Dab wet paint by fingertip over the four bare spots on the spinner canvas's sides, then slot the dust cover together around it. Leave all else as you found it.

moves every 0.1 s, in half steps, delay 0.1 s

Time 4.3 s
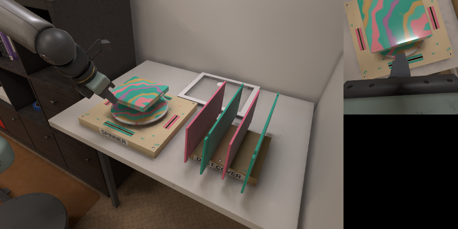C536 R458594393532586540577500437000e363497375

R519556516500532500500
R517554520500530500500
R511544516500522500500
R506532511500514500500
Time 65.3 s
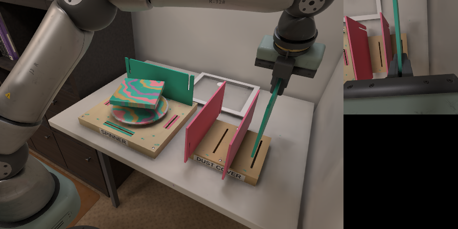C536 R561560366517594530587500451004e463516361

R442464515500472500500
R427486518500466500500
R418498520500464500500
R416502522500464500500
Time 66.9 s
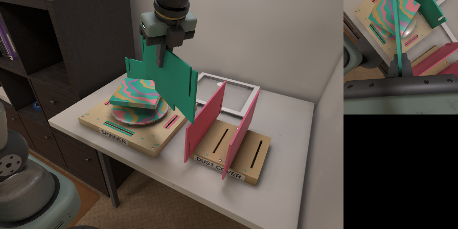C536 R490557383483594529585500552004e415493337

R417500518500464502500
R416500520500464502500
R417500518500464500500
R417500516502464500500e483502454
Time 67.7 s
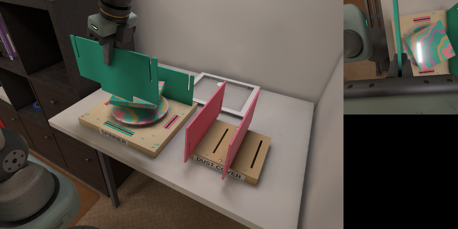C536 R457563390471594517551500586004e406493322

R489586502
R500594502
R502588500
R502572498
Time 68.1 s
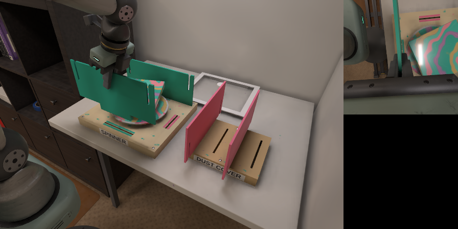C536 R455582391470594517549500587004e409493327

R500552498
R500528500
R500508500
hold
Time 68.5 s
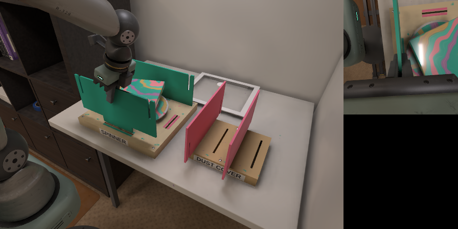C536 R455590391470594517550500587004e410493331

hold
R500506500
R502512502
R502516502
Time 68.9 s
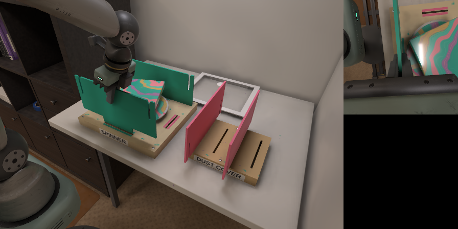C536 R455591391470594517550500587004e410493332

R500516500
hold
hold
R500508500
R500502500
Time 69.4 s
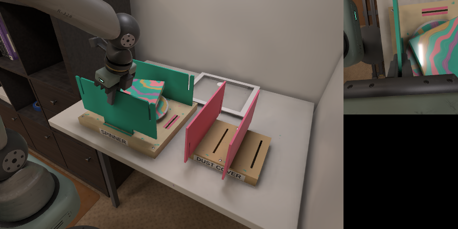C536 R456591391470594517550500587004e411493332

R500498498
R500496498
R502498498
R502506498
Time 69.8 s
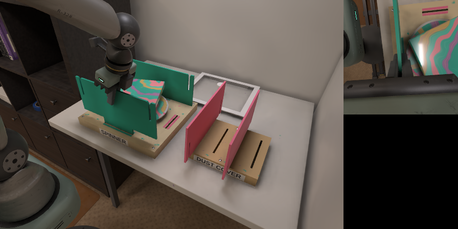C536 R456591391470594517550500587004e410493332

R502510500
R500514500
hold
hold
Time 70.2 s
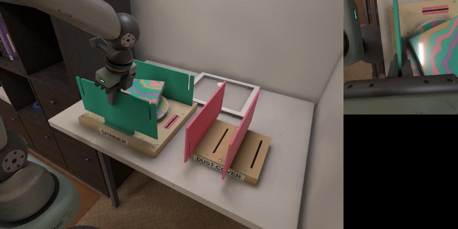C536 R456591391471594516549500587004e411492332

hold
R500504500
R500496500
R498494500
R496494501
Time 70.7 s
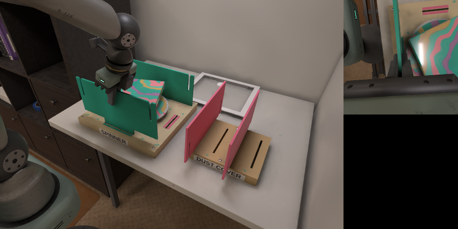C536 R456591391470594517550500587004e410493332

R495500503
R495506503
R498512502
R500514500
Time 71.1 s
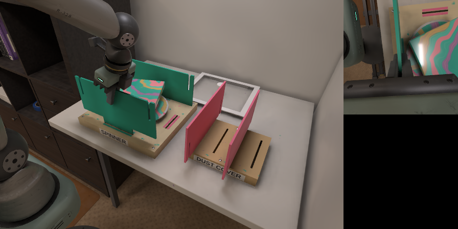C536 R455592391470594517550500587004e411493332

hold
hold
R498506502502500500500
hold
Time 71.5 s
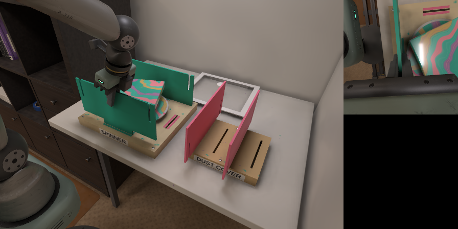C536 R455593391471594516550500587004e411493333

hold
R500516502
R500528502
R500534502
R498534502
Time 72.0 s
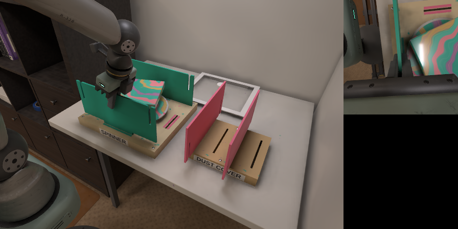C536 R455596391470594517549500587004e412493335

R498524502
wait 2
R498508502
R498502502500500500526
hold
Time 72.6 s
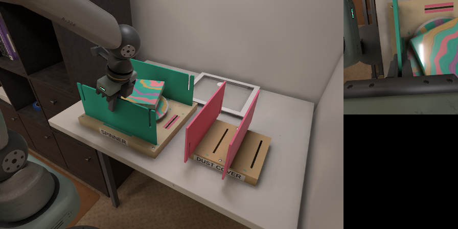C536 R455597391470594517549500587004e412493336

hold
R500500500
R500494500
R500470500
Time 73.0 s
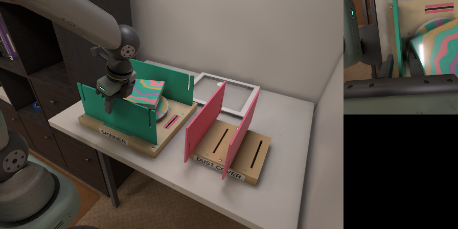C536 R455597391470594517549500587030e412493335

R502442500
R504416501
R508406500500502500500
R523430498500514500500
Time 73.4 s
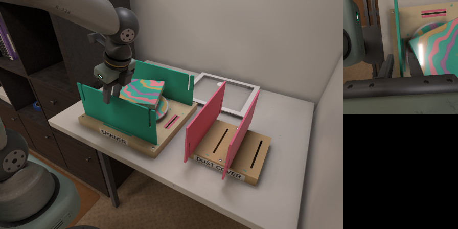C536 R456583391470594517550500587030e408493327

R539464498500526500500
R551488498500534500500
R558498497500536500500
R560504498500538500500
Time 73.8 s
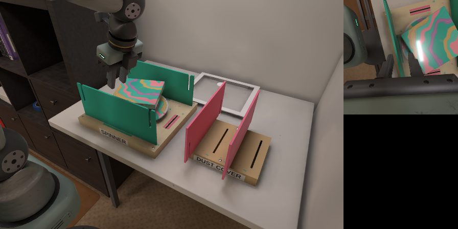C536 R465575390475594522566500575030e409493329

R560502498500538500500
R560502498500536500500
R560502498500536500500
R558502495500538500500
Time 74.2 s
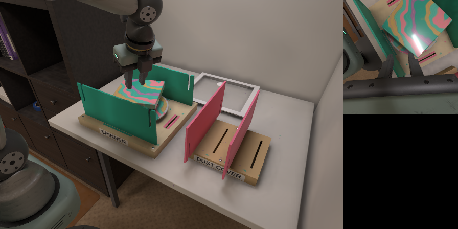C536 R478576390481594529584500554030e413493335

R560502496500538498500
R560502496500536498500
R560502496500536500500
R560502496500536500500
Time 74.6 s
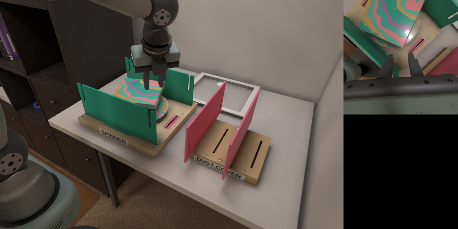C536 R491576389491594533596500527030e417493341

R560502496500538500500
R560502496500538500500
R560502496500536498500
R560502494500536498500
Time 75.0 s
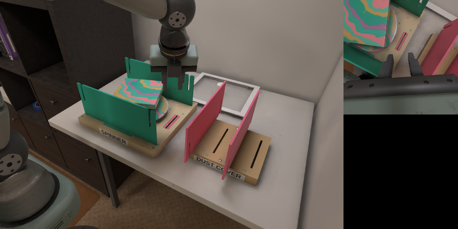C536 R504577388500594534600501499030e422495347

R560502494500538500500
R560502496500538500500
R560502494500536500500
R554500495500534500500
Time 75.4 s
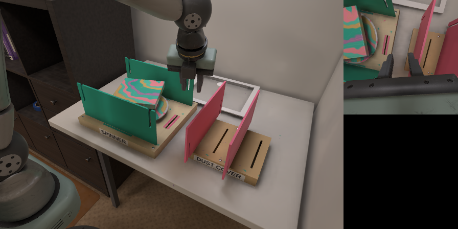C536 R518577387509594533596501471030e427497353

R550502496500530498500
R538500495500522498500e515510526
R525500497500514500500
R510500500500508500500
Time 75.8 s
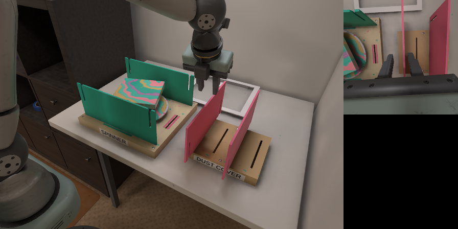C536 R527577386516594530588500453030e431499359

hold
hold
hold
R500524500
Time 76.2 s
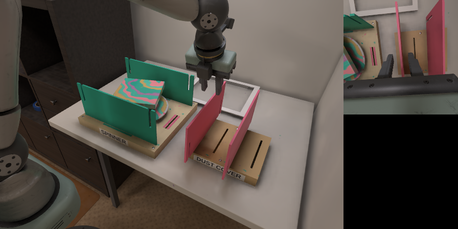C536 R528577386517594530587500451030e431499359

R500548500
R500564502
R500564502
R500556498
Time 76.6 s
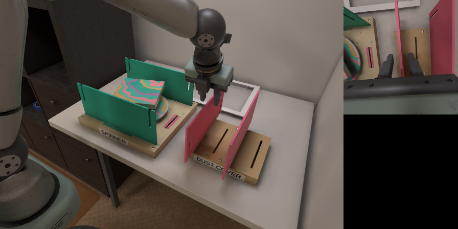C536 R528590386517594530587500451030e435501361

R500544500
R500530500
R500520500
hold
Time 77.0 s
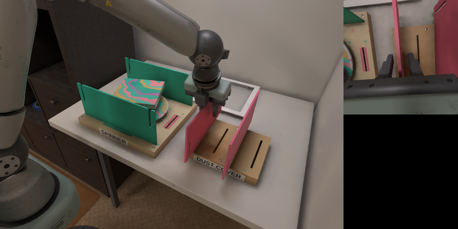C536 R528597386517594530587500451030e437502363

R500504500
R500500500
R500500500500500500469
hold
hold
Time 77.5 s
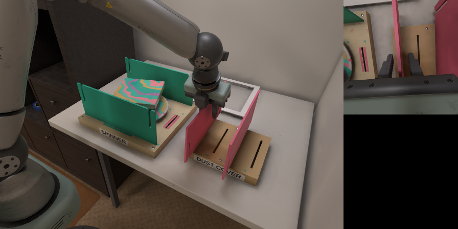C536 R528597386517594530587500451006e437502363

hold
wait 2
R500476500
R500448500
R500426500
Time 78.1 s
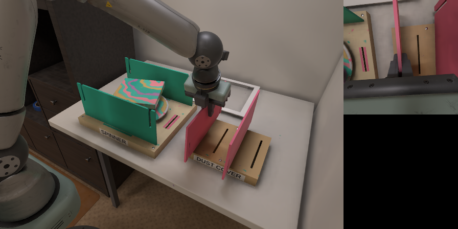C536 R528594386517594530587500451004e435501361

R500416500
R500406500
R497404504e476490485
R479412512e467488481
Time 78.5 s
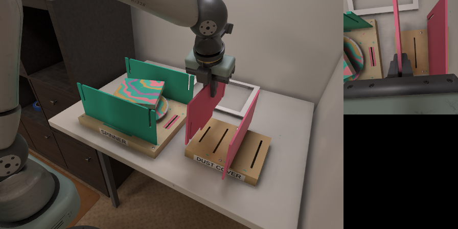C536 R528575386517594530587500451004e430498357

R458426524
R436454536
R419482547
R413494550
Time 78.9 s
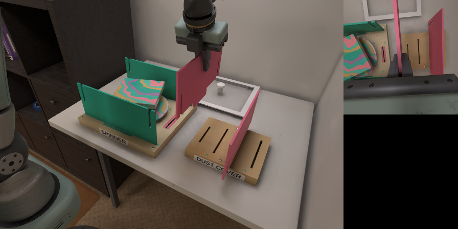C536 R517562392517594530587500450004e420494348

R413496550
R413496550
R413496550
R413496550
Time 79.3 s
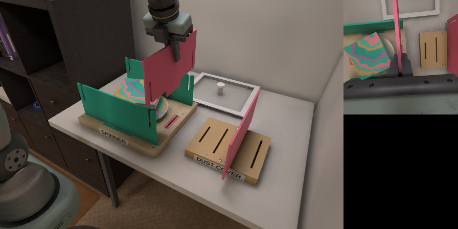C536 R498561403517594530587500450004e412493335

R413496550
R411496549
R413496550
R413496550
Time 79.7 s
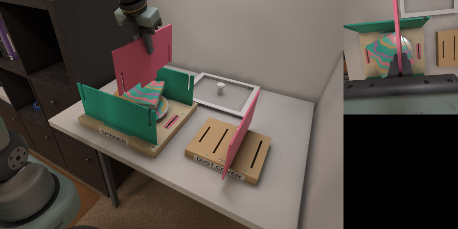C536 R478560414517594530587500451004e410493328

R413498550
R413496550
R413496550
R413498550
